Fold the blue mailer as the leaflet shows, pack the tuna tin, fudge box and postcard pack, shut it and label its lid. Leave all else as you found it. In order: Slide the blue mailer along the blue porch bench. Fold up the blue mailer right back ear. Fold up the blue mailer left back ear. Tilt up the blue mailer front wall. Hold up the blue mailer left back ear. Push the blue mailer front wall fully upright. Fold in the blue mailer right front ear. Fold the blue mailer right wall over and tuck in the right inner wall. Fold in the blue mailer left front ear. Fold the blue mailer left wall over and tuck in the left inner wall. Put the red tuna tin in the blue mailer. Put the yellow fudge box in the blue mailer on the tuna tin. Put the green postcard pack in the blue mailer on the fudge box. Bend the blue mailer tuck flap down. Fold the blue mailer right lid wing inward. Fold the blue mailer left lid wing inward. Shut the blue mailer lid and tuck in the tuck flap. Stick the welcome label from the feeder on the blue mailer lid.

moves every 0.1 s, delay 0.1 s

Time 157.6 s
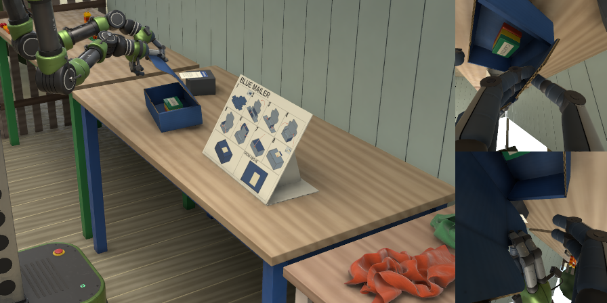C525 R428702879534570562410543502085t500437645i512539647m488538646e367676762 L438702894560572466561487578000t500507644i512497645m488486648e321675854

R501474500497500505500t500531500i500486498m500486498
R503472502497500506500t500530497i500482496m500482496
R506470503497500506500t500530494i500483496m500484496
R509468506497500506500t500525494i500485497m500485497 Lm500527488
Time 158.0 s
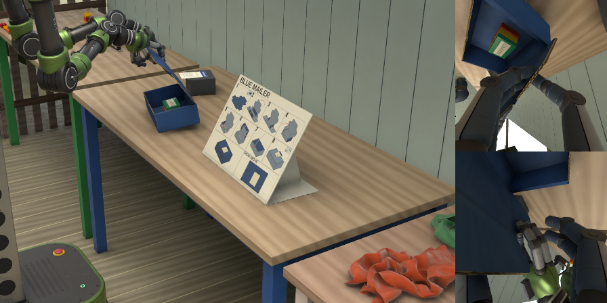C525 R429693879530574560407537501043t500462646i512523644m488521644e369675766 L438702894560572465561487578000t500507644i512497645m488487647e321675854

R512467507496500506500t500498501i500516504m500517504
R514466508496500506500t500489503
R515466507496500506500t500485503 Lt500480489m500524489
R513468507497500506500t500493501
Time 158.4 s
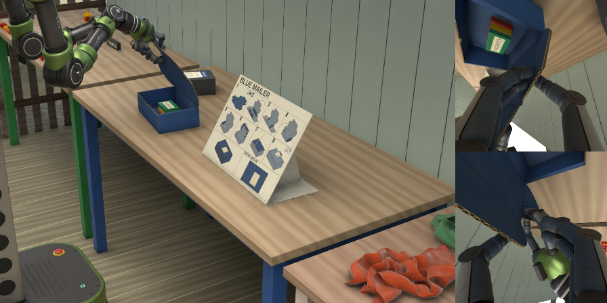C525 R433683881525578557405531499048t500465646i512531647m488531647e373673774 L439702895560572466560487579000t500508644i512497644m488491647e322675854

R511472506498500505500t500499500 Lt500479488m500521489
R507481503t500502500
hold
R501496499
